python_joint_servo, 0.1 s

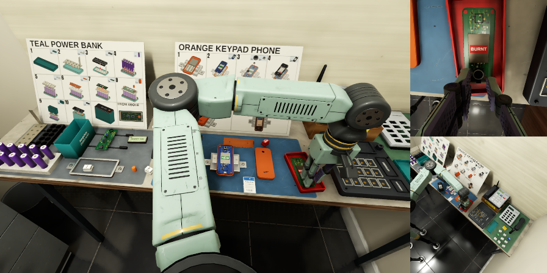R joints -20 101 84 115 78 91 80, 569 -275 841, 0 0 -100, 7 -100 0, 22. Torso joints 588. Base. Head 4 45. Camera 237 5 1319, 70 5 -71, 6 -100 0
arm.servo_j([-0.345, 1.754, 1.471, 2.005, 1.366, 1.585, 1.396])
arm.gripper.move(0.022)
torso.move(0.588)
base.move(0.000, 0.000, 0.000)
head.move(0.065, 0.790)

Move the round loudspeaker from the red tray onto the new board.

arm.servo_j([-0.345, 1.752, 1.473, 2.006, 1.368, 1.582, 1.395])
